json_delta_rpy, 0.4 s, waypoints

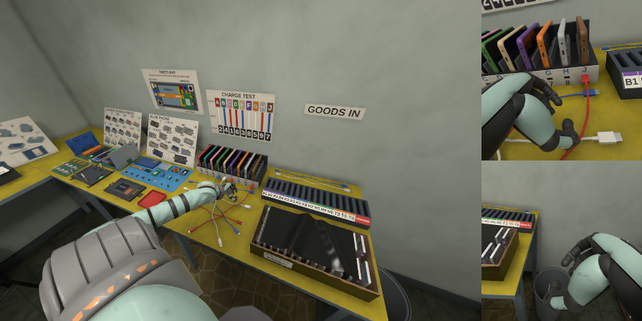R 376 -288 1015, 2 57 -82, 100 -4 0, 14, tips 14 21 91, 14 58 91, 6 37 62. L 430 446 859, 41 -41 -82, -71 -70 -1, 13, tips 14 -21 90, 14 -58 91, 5 -36 62. Base. Head 44 35. Camera 84 61 1462, 56 57 -60, 69 -72 -4

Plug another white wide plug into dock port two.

{"right": {"position": {"x": 0.0, "y": 0.1, "z": 0.0}, "thumb": {"thumb_x": -0.1, "thumb_y": 0.0, "thumb_z": 0.1}, "index": {"index_x": 0.0, "index_y": 0.5, "index_z": 0.1}, "middle": {"middle_x": 0.0, "middle_y": 0.0, "middle_z": 0.1}}, "left": {"position": {"x": -5.5, "y": -9.6, "z": -19.0}, "rotation": {"roll": -0.3, "pitch": 0.3, "yaw": -16.4}, "grip": 0.16, "thumb": {"thumb_x": -0.5, "thumb_y": 0.4, "thumb_z": 0.0}, "index": {"index_x": -0.4, "index_y": -0.7, "index_z": 0.7}, "middle": {"middle_x": 0.0, "middle_y": 0.0, "middle_z": 0.1}}, "base": {"forward": -0.1, "left": 0.0, "turn_left": 0.0}}
